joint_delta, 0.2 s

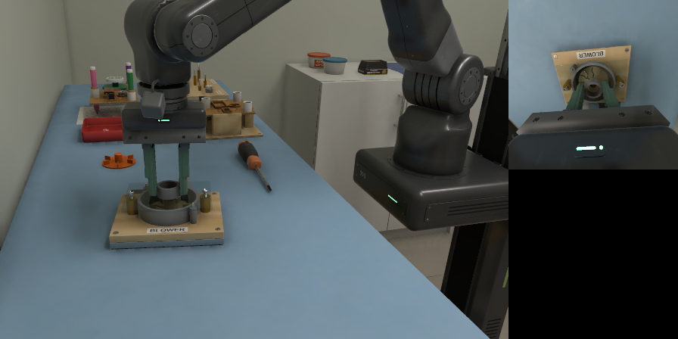R joints -23 48 68 0 64 121, 630 169 886, 0 0 -100, 99 -14 0, 33. Torso joints 409. Base. Camera 682 799 1172, -26 -89 -38, -96 27 3

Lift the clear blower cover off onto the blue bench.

R500494496499510500494 B500500500
